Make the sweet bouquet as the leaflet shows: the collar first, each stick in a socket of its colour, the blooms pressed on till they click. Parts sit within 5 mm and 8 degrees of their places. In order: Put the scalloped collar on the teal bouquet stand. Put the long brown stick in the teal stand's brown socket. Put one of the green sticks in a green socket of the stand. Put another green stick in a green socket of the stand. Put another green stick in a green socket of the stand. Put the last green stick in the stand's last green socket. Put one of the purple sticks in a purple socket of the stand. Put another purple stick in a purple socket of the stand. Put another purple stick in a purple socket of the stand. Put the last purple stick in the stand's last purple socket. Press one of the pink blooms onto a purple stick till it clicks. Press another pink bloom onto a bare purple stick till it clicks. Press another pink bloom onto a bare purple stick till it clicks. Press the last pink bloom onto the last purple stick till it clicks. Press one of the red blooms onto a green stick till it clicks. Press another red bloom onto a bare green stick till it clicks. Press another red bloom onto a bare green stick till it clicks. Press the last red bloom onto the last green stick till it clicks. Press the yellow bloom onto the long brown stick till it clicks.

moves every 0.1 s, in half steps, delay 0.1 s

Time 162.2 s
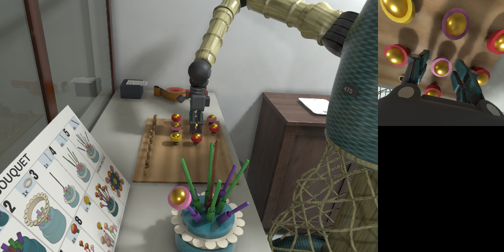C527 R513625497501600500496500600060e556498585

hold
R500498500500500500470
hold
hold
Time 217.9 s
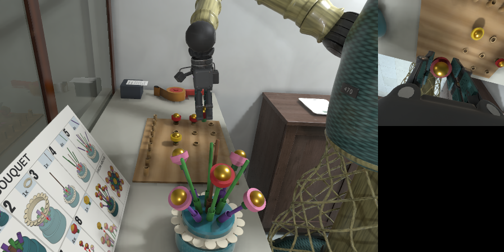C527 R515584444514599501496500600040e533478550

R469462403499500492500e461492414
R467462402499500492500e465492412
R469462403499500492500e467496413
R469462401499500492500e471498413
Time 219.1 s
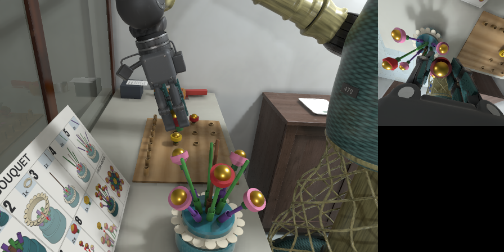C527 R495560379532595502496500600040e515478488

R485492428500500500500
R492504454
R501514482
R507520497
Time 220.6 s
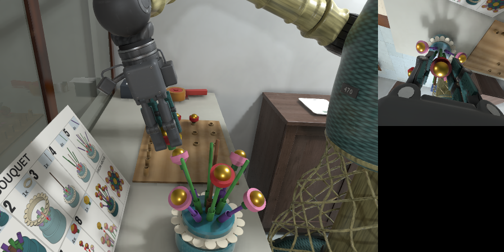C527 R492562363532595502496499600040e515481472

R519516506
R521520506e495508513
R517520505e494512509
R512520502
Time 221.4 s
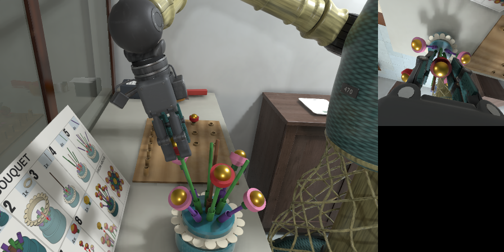C527 R497568364533595501496500600040e513483474

R502508500
R502504500
hold
hold
R504508499
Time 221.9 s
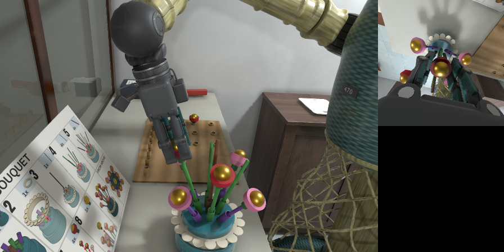C527 R498570364533595501496500600040e513483474

R506516499
R508518501
R508518501
R508522499
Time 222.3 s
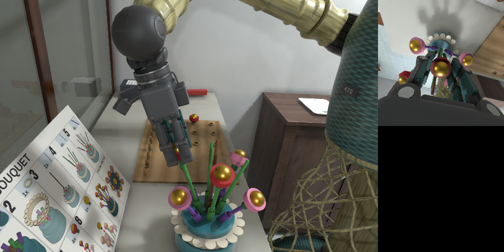C527 R498571364533595501496500600040e513484474

R506524499
R506524499500500498500
hold
hold
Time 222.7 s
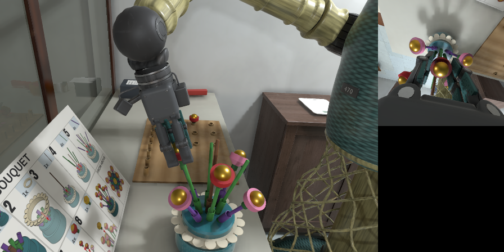C527 R498572364532595501496501600040e513484474

R504512501e496512501
R502504500502500498520
hold
R502504498500500500500
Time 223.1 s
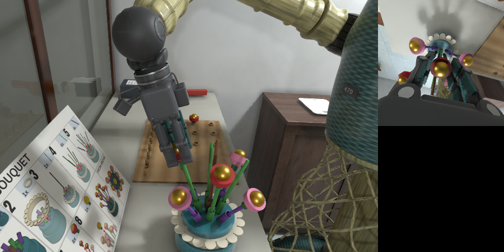C527 R498572364533594501497500600040e513485474

hold
R500494500
R494480501
R488462500
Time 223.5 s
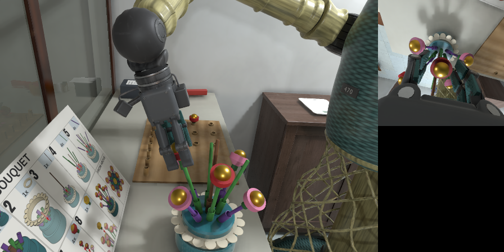C527 R498572364533594501497500600060e513484474

R484448501e506482501
R482444507e505482507
R484456532e504480531
R493476562e504482558
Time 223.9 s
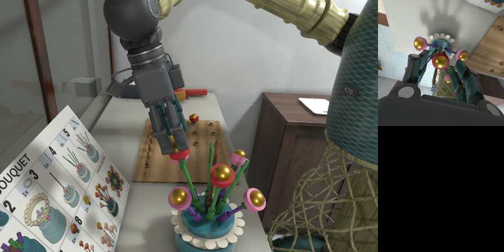C527 R495562365533594501497500600060e514481475

R500494589500500502500e503486582
R503506604e506486599
R506516609501500504500e510490601
R509522607501498504500e513494598
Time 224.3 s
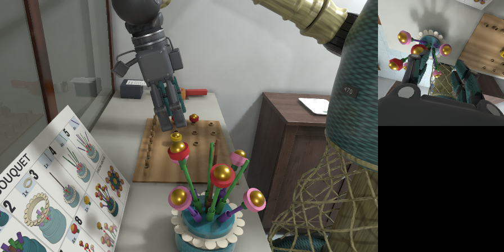C527 R494560382532595500497501600060e515477492

R511526606501498504500e516496599
R513528608501500506500e520498599
R513530606501500508500e525500598
R513530606501500508500e527502595
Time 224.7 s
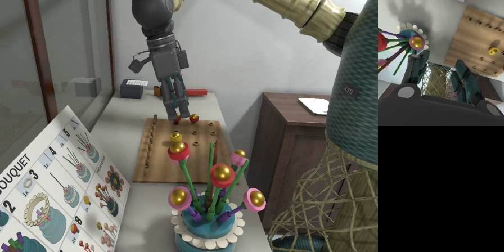C527 R497565406527596500496501600060e519476514

R513530604501500506500e530504593
R513532604503500507500e532508591
R513534604502500509500e538510592
R513534604501500508500e542512591
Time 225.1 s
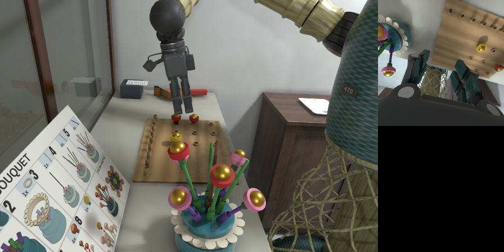C527 R499572429521598500497500600060e526477535

R514536602501500508500e545516590
R514536602500500510500e548520590
R516536603502500511500e551524589
R516538603502500509500e555530589
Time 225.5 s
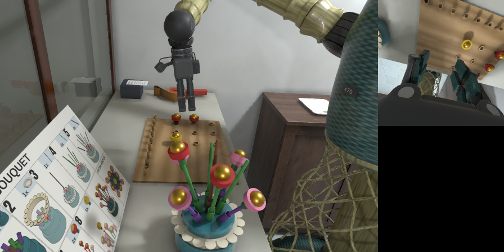C527 R502580451514599500497501600060e536481556

R516540603501500508500
R514538600501500508500
R514538602502500509500e567538579
R516542601503500507500e571546580
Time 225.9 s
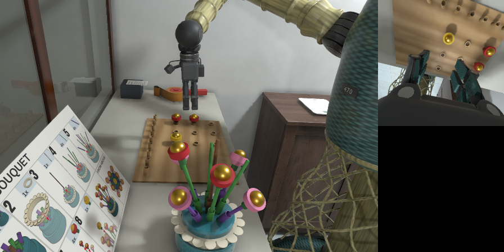C527 R505588471508600499497501600060e549488575

R514542600501500506500e575552577
R514542600501500504500e578558573
R514546600503500505500
R514548598503500505500
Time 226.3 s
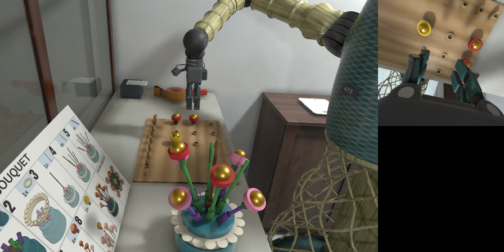C527 R509598496503600499496501600060e566499593

R514548590
R512544579502500502500
R506538554
R505532529
